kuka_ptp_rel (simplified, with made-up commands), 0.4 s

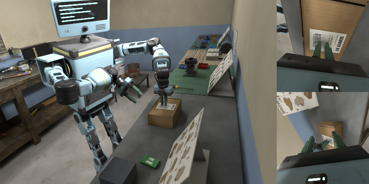R joints 97 25 -96 127 -147 86 3, 444 -19 1073, 74 20 -64, -62 -15 -77, 60. L joints 109 22 -116 81 -78 70 -27, 524 136 979, 0 1 -100, 99 15 0, 13. Torso joints 508. Base. Camera 1061 -731 1548, -59 69 -42, 78 61 -9

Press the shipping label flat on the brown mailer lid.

R: PTP_REL {A1 -0.01, A2 0.45, A3 0.03, A4 0.05, A5 0.05, A6 -0.33, A7 -0.22}
L: PTP_REL {A1 -0.67, A2 0.43, A3 -0.65, A4 3.27, A5 -1.68, A6 -1.53, A7 3.08}
